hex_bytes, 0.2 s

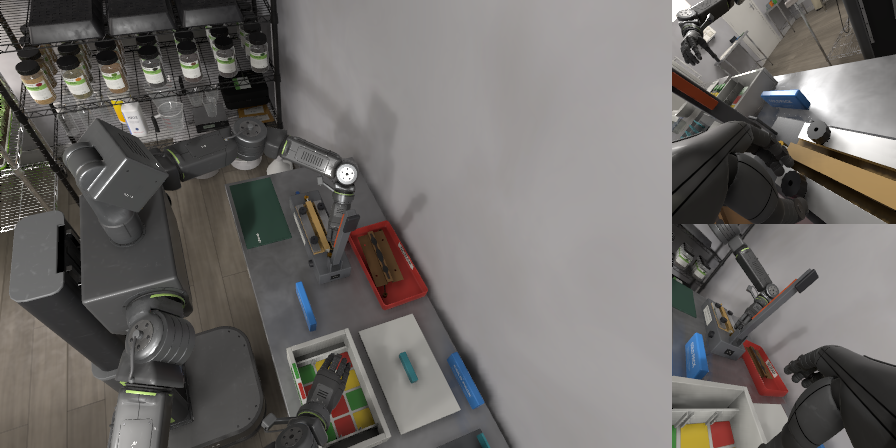R 42 937 266, 17 89 42, 34 -45 83, 81, tips 13 -11 103, 18 89 104, 3 89 105, -11 90 102, -24 88 86. L 63 1038 733, 0 100 0, 16 0 99, 31, tips 13 -17 104, 20 -61 105, 5 -61 105, -8 -34 55, -18 -32 50. Base. Camera 1978, 5 80 59, 100 -7 0

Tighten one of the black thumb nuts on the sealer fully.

8008008008008008000008008008008008008008008008008008008008008008008A57B276F7F180045D9DD800800800800800800800800800800800800800800800800800800
